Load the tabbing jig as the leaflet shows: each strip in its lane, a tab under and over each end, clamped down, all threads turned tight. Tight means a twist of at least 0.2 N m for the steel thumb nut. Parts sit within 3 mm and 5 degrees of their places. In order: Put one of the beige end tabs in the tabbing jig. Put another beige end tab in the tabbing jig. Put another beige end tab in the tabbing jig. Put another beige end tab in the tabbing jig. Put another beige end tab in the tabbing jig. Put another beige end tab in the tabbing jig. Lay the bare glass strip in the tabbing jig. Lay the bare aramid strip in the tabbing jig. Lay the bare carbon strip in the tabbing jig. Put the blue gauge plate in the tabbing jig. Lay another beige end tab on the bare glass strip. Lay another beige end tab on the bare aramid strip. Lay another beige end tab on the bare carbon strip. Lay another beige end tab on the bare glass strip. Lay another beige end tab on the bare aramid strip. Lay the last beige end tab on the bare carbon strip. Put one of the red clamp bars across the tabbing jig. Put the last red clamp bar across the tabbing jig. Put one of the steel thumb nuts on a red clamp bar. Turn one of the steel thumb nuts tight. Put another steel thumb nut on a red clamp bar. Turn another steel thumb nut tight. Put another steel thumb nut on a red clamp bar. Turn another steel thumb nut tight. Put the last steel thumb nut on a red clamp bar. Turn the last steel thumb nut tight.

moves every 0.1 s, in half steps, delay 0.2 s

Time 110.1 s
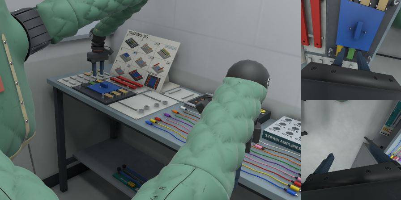C523 R553612409500600500519500598110e489573300 L433652684500600499431500427036e489528601

L447496600e438546556
L447498600e432552556
L449502596e428550552
L453512590e422554553
L457524581502500500500e420552547
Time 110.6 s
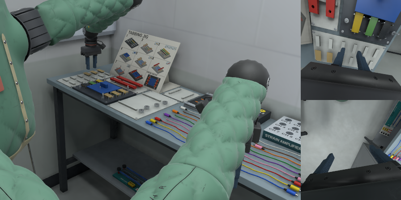C523 R552612409500600500519500598110e489573300 L419653712500600499431499427036e471541617

L472534553
L491536520
L498520502
hold
hold
